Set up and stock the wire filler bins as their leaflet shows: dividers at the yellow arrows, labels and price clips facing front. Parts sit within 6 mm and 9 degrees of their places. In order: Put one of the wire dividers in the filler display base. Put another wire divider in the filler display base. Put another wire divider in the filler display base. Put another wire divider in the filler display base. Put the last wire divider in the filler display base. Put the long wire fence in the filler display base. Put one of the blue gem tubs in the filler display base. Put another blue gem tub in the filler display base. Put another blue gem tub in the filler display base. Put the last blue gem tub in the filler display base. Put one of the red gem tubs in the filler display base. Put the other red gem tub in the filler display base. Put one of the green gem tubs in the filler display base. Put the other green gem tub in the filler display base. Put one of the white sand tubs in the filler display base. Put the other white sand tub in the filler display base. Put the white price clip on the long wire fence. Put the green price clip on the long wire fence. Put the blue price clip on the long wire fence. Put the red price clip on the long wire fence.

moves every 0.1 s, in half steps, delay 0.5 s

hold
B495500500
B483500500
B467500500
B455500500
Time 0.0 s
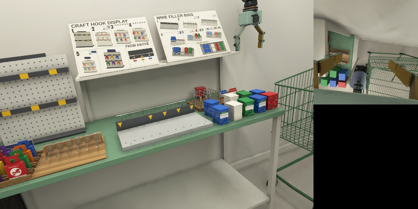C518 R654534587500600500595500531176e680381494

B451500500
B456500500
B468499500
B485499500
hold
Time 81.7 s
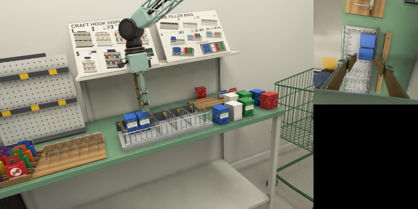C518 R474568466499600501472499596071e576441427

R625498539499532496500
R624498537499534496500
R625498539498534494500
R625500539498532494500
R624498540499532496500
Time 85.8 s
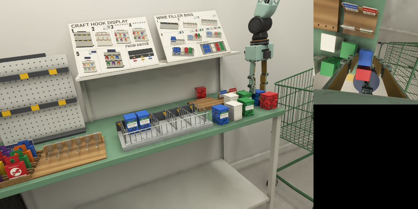C518 R634581514501600500594500535064e659390470

hold
hold
hold
R500488500
R500476500
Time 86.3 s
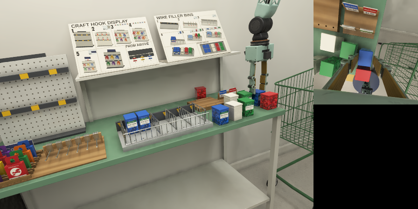C518 R634582514500600500593500536057e659390470

R500460500
R500444500
R499418498
R493398498
R466404486
R435426473
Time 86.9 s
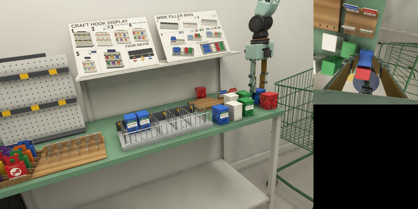C518 R634579514500600500593500536055e660389469

R402458460499502498500
R386482453
R378496449
R378498449
R378494449
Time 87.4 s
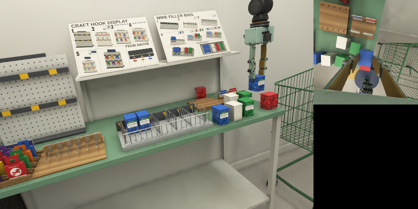C518 R630558512500600500593500536055e666377456

R378496449
R378494449499502506500
R378496449
R378496449
R378496449498500504500
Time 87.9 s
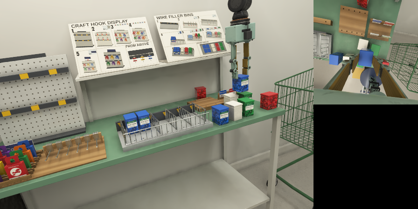C518 R600553500502600500594498535055e652378445

R378496449
R379494450
R379496450
R379496450499502506500
R379498450
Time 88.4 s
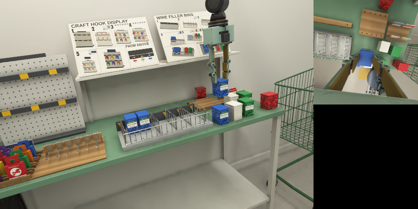C518 R569553487502600501594498534055e635383437

R379496450
R376496450
R378496449
R378496449
R379496450
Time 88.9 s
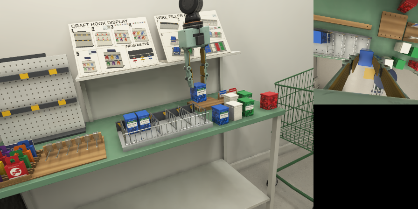C518 R538551474502600500594498533055e618391430

R377496452499502506500
R377498452
R377498452
R378498449
R379504450501500504500
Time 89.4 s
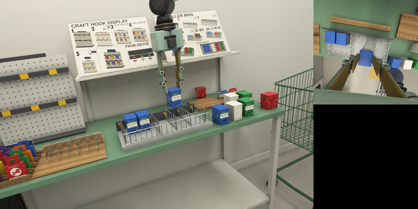C518 R503550459502600500594498533055e597407422

R388516456
R422556470
R458586485
R485588497
R496564501
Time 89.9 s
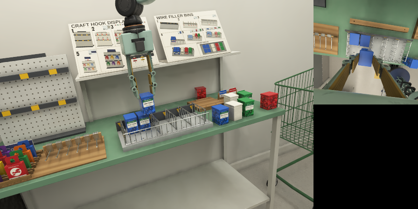C518 R475549447502600500595498532055e583424417

R502538503
R502522503
hold
R500500500
hold
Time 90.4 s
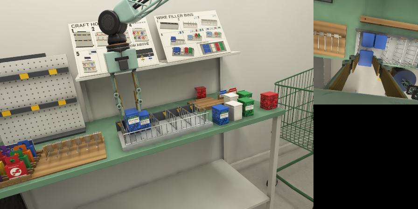C518 R461565442501600500595499532055e570446413

hold
R500508503500502500500
R500520503
R498528504
R498524501
R500516500
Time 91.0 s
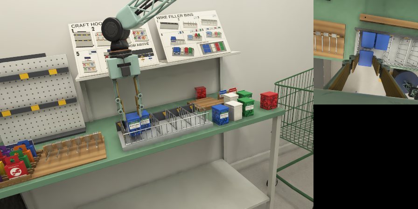C518 R461570442500600500595500532055e569447414

R500510500
hold
R500500500
hold
hold
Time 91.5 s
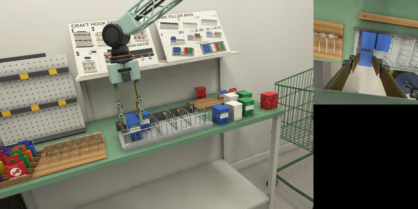C518 R461575442500600500595500531055e568450414

R500502500500500500510
hold
hold
hold
hold
hold
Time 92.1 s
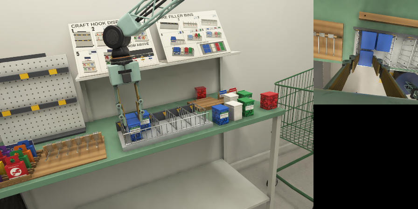C518 R461576443500600500595500531055e568450414

R500486500
R500472500
R503460500
R508460501
R535460508
R566460516
R600474526
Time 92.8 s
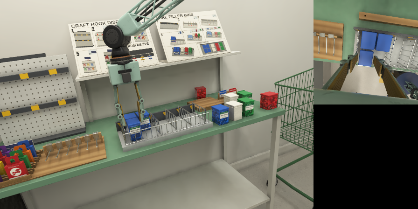C518 R461575443500600500595500531066e568450414

R620488530
R630500532
R630498532
R629498533
R629498531
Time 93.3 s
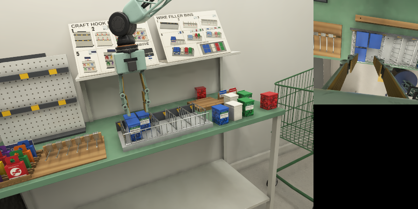C518 R470565445499600500595501531066e574438415

R629498531
R630500532
R629500533
R629500533
R627500532
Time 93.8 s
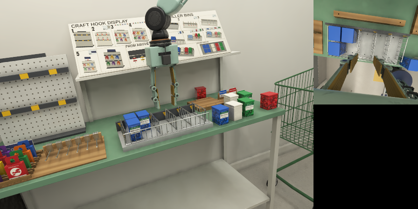C518 R503565453498600500595502531066e593412419

R627500532
R624502531
R615506529
R581520522
R548534513
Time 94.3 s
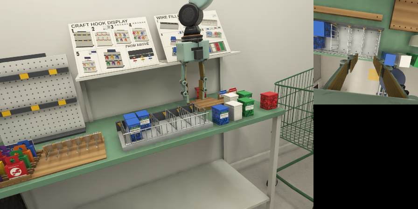C518 R537565461497600500595502531066e610396425

R518534506501498494500
R507522502
R500510500
hold
hold
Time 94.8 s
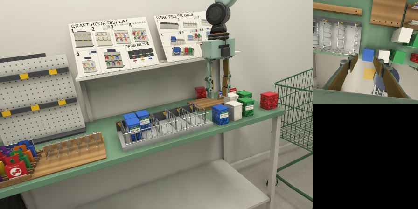C518 R564567467498600500595502531066e625387431

hold
R498514501
R500530503
R500542503
R500540500
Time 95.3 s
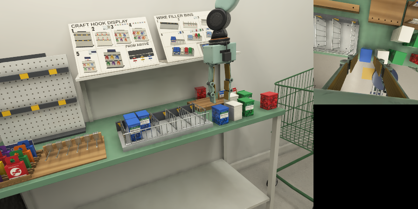C518 R566571468500600500595500532066e622389433

R500530500
R500520500
hold
hold
hold
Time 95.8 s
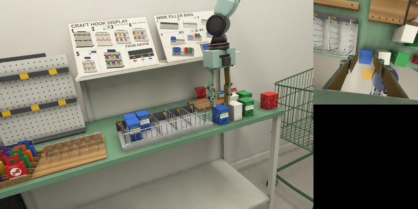C518 R565577468500600500595500532066e619392435

R500500500500500500477
hold
hold
hold
hold
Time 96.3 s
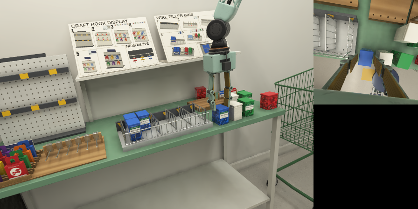C518 R565581468500600500595500532066e617395436

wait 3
R500488500
R500476500
R500460500
R500446500
R500422500
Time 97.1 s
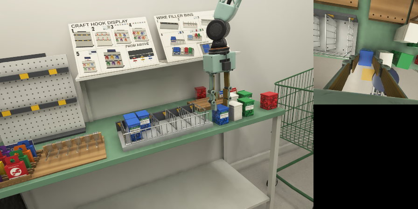C518 R565581468500600500595500532055e617395436

R496402498
R468402492
R435418485
R401450479
R382476474
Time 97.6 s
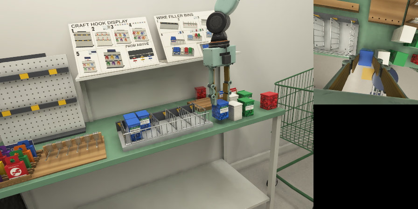C518 R565570468500600500595500532055e623389432

R372492471
R374496470
R374492470
R372492471
R372492471
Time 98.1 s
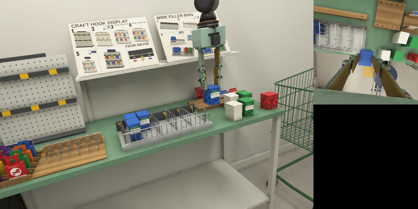C518 R551553465502600500595499532055e625384425

R372492471
R372492471
R374494470
R378502472
R388516474
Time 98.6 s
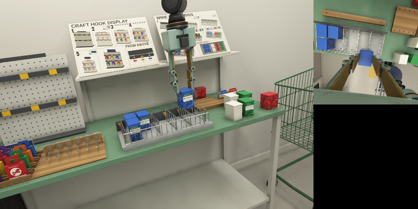C518 R519551457503600500595498532055e608397421

R422552482
R463586491
R489586499
R498562501
R503534500
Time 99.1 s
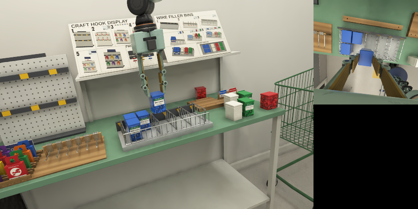C518 R487550450503600500595497532055e589415417

R501520502
R503506500
hold
hold
hold
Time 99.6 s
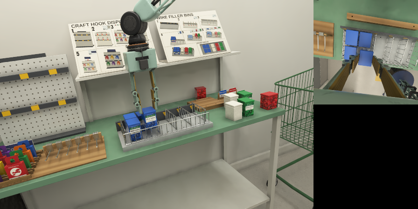C518 R479567448500600500595500532055e580429417

R498510501500502500500
R500520503
R500528503
R500524503
R498516501
R500510500
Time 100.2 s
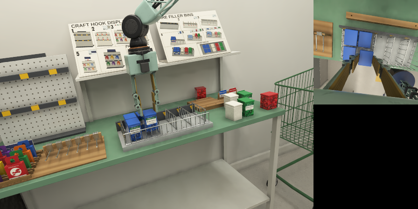C518 R479569448500600500595500532055e579430417

hold
hold
R500502500500500500510
R500502500500500500506
hold
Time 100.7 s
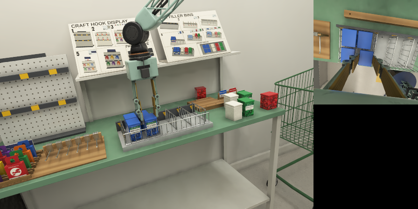C518 R479575448500600500595500531055e578433418

hold
hold
hold
hold
hold
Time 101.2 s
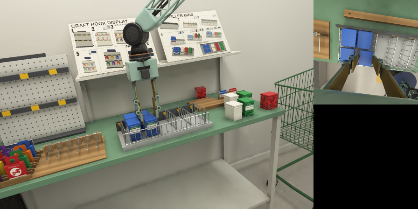C518 R479576448500600500595500531063e577433418

R501496502496500508500
R504492502494500515500
R507490502494500518500
R504494499494500518500
R503494500494500518500
R504492502494500518500
R498494501494500512500
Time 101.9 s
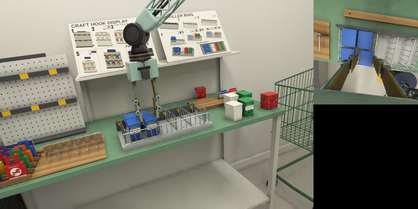C518 R479576448498600499595502531062e578432418

R492498499497500505500
R483500495
R485500494
R485500494
R486502496
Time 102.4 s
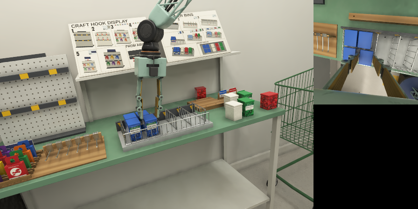C518 R480574449483598495593518531062e585422421

hold
R497498500
R503488500
R506476501
R506468501
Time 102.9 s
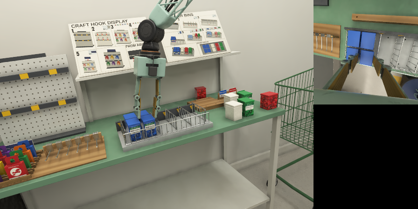C518 R477573448481598493593520531062e585423421

R504468502
R501476502
R498484501
R497492500500500500500
hold
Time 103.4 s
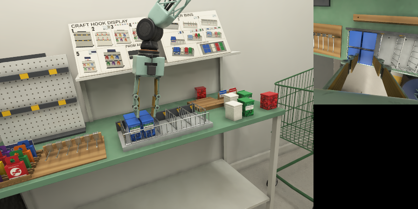C518 R477571447481598493593520531062e585422421

hold
hold
R507484505501500502520
R515470516504502505500
R539474543504506512500
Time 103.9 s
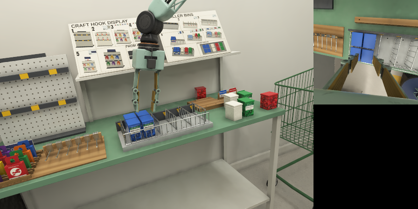C518 R477566448480598493593521531062e587419420

R562496568505508519500
R582510588507512522500
R589510596512514521500
R591512596516514518500
R589514596520514515500
R581512586522514511500
